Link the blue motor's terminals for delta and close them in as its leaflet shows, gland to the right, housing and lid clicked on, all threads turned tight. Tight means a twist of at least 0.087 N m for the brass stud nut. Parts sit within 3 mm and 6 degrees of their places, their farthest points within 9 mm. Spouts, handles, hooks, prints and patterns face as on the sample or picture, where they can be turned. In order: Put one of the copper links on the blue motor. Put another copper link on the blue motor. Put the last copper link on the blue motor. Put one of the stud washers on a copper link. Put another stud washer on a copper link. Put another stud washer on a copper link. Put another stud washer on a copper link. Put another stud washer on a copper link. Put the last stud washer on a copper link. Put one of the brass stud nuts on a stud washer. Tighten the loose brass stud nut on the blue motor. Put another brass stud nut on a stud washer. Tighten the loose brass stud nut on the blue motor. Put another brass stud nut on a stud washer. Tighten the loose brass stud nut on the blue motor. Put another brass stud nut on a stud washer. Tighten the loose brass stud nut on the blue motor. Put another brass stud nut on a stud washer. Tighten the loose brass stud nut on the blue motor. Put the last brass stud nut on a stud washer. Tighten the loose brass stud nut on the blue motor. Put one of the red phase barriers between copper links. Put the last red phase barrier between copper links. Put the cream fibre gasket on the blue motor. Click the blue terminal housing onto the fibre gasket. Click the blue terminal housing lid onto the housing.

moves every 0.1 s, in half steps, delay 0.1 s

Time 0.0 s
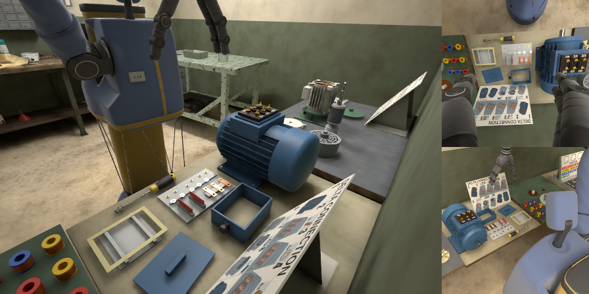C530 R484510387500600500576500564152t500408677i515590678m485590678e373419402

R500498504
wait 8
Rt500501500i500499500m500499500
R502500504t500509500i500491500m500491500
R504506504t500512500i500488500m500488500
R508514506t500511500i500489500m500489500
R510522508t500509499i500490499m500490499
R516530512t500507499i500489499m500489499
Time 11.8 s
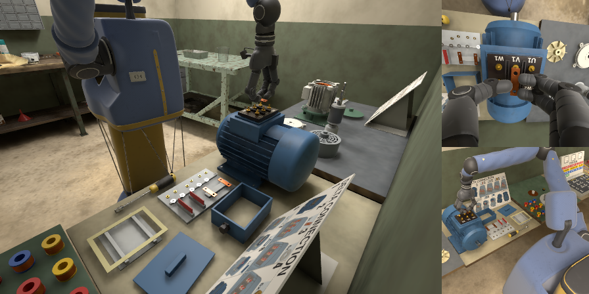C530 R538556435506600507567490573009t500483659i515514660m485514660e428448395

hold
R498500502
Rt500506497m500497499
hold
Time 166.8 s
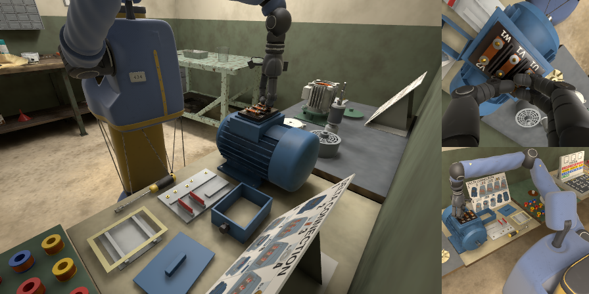C530 R545562440500600499519501598000t500487659i515506658m485510660e446464396

R502498510500586500500e506500506
R504498510500586500500e510516498
R504498508500588500500e506502506
R504498506500588500500e506496508
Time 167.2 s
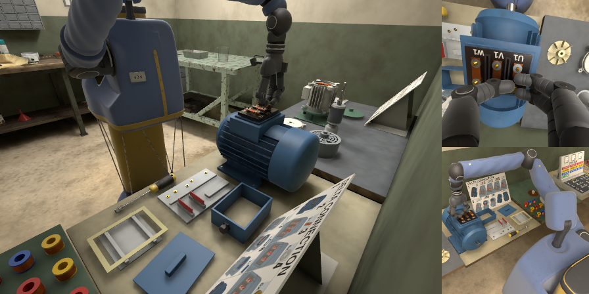C530 R546562441500600500569500572000t500487659i515507659m485510660e447465396

R506498506500590500500
R506498506500588500500e508508502
R506498504500588500500e504494510
R506498504498590500500
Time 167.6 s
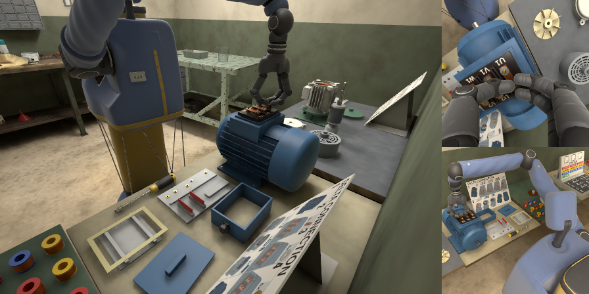C530 R547562441500600500599500515000t500487659i515507659m485510660e448465397

R504498502500582500500e506508500
R504498502500568500500e498484512
R502496502500548500500t500501499m500498499e496472518
R500496502500526500500t500500501m500499500e496478514
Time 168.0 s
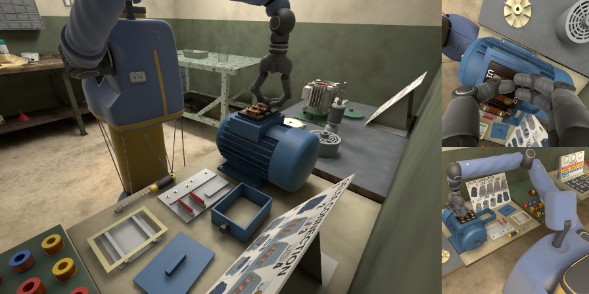C530 R548562441500600500588500453000t500488659i515507659m485511660e448461400

R500494504500498500500t500498500i500502500m500501500e494472520
R498492504500468498500t500497500i500503500m500503500e492468522
R496492504500440498500t500495499i500505500m500504499e490472518
R494494504500416500500t500497500i500505500e492472518
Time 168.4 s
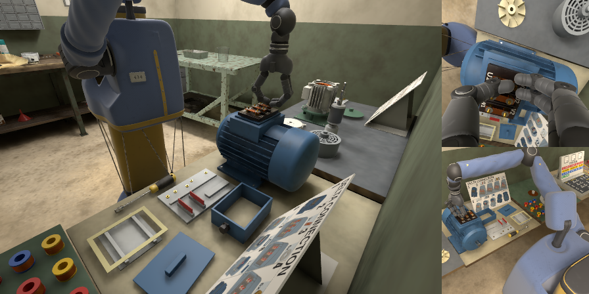C530 R548561441500600500592500461003t500485659i515509659m485513661e445454404

R494496504500402500500i500505501m500502500
R494498502500396500500e488468522
R492498502500398500500
R492496500500408500500e492484510
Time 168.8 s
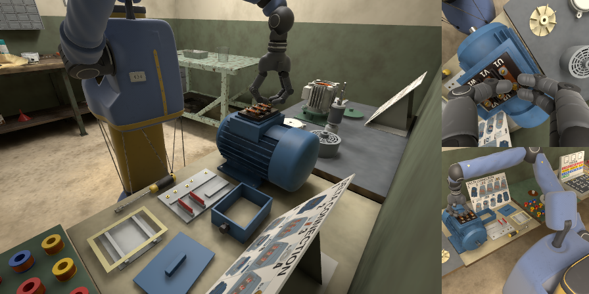C530 R547561441500600500595500532009t500483659i515514660m485515660e443447409

R494496498500412500500e492486508
R496500496502410500500
R496498498500402500500e490470528
R496496496500398500500
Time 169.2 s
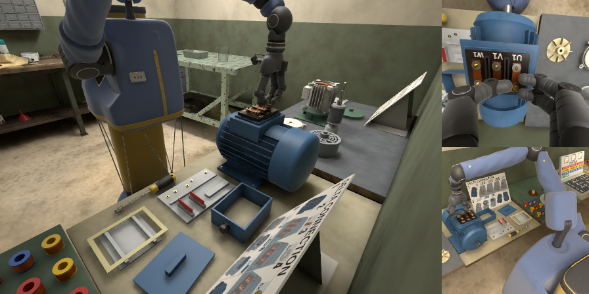C530 R545561441500600500561500579009t500483659i515514660m485515660e441444411

R498496496500396500500e493466536
R500498496500396500500
R500498496500396500500e497472540
R502498496500394500500
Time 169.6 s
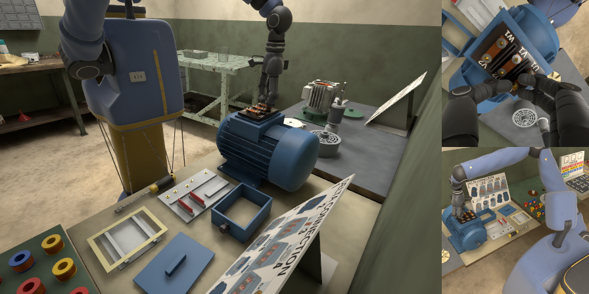C530 R545561439500600500479500598009t500483659i515514660m485515660e439434422

R504496494500394498500e499474544
R506496496502392498500
R506498498502392500500e505478550
R506498498500392500500
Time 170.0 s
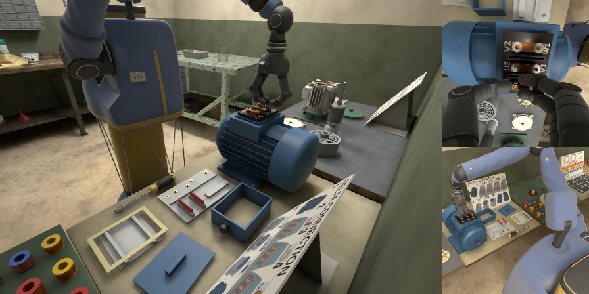C530 R546561438500600500421500561009t500483659i515514660m485515660e439430429

R508496502500390498500
R506496502500392498500
R506498502500390500500e511486556
R506498504500396500500
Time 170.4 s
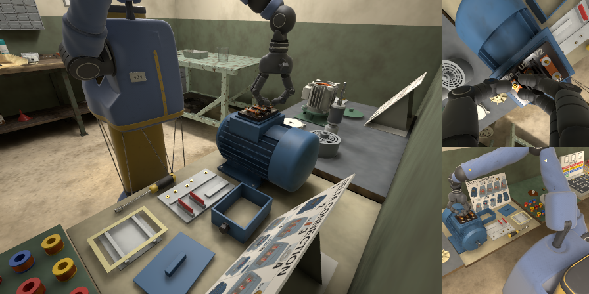C530 R547561437500600500401500484009t500483659i515514660m485515660e440425441

R506498506500406500500e508500518
R504498506500414498500e506504500
R502498504502416498500e504506494
R502498506500416500500e506508492
